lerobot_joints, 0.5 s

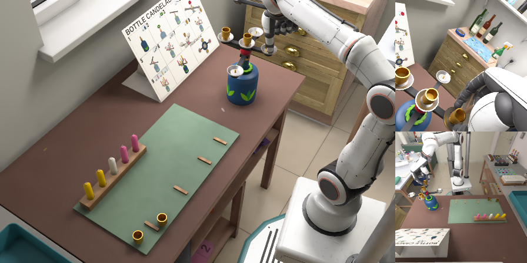R joints 34 -12 100 -56 86 36, 394 -341 1058, 1 0 -100, 0 -100 0, 14, tips 13 42 177, 31 92 178, 9 63 98, -14 59 88, -31 57 79. Torso joints 321. Camera 188 834 1934, 24 -62 -75, -93 -37 1
{"j1.pos": 33.8, "j2.pos": -11.8, "j3.pos": 99.8, "j4.pos": -56.3, "j5.pos": 85.7, "j6.pos": 36.1, "grip.pos": 11, "thumb_x.pos": 12.6, "thumb_y.pos": 42.1, "thumb_z.pos": 176.8, "index_x.pos": 31.4, "index_y.pos": 92.2, "index_z.pos": 177.8, "middle_x.pos": 9.4, "middle_y.pos": 63.2, "middle_z.pos": 98.4, "ring_x.pos": -14.0, "ring_y.pos": 58.7, "ring_z.pos": 88.0, "little_x.pos": -30.6, "little_y.pos": 57.3, "little_z.pos": 79.0, "t1.pos": 320.7}

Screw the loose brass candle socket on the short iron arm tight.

{"j1.pos": 33.8, "j2.pos": -11.8, "j3.pos": 99.8, "j4.pos": -56.3, "j5.pos": 85.7, "j6.pos": 36.1, "grip.pos": 0, "thumb_x.pos": 15.2, "thumb_y.pos": 63.3, "thumb_z.pos": 175.5, "index_x.pos": 33.3, "index_y.pos": 70.6, "index_z.pos": 173.8, "middle_x.pos": 9.4, "middle_y.pos": 63.1, "middle_z.pos": 98.0, "ring_x.pos": -14.1, "ring_y.pos": 58.8, "ring_z.pos": 87.8, "little_x.pos": -30.6, "little_y.pos": 57.8, "little_z.pos": 78.5, "t1.pos": 320.7}
